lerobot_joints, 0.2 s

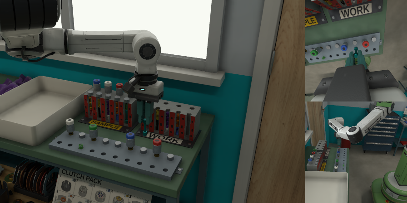R joints -50 65 100 110 -63 -90 -62, 698 -76 942, 0 0 -100, 0 -100 0, 13. Torso joints 547. Base. Camera -131 -412 1434, 84 32 -44, 36 -93 2
{"j1.pos": -49.6, "j2.pos": 64.8, "j3.pos": 100.0, "j4.pos": 109.7, "j5.pos": -63.2, "j6.pos": -89.9, "j7.pos": -62.1, "grip.pos": 14, "t1.pos": 547.4, "forward.pos": 0.0, "left.pos": 0.0, "turn_left.pos": 0.0}

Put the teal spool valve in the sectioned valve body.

{"j1.pos": -41.5, "j2.pos": 66.1, "j3.pos": 94.9, "j4.pos": 100.8, "j5.pos": -65.6, "j6.pos": -90.0, "j7.pos": -60.1, "grip.pos": 11, "t1.pos": 548.1, "forward.pos": 0.1, "left.pos": -0.2, "turn_left.pos": 0.0}
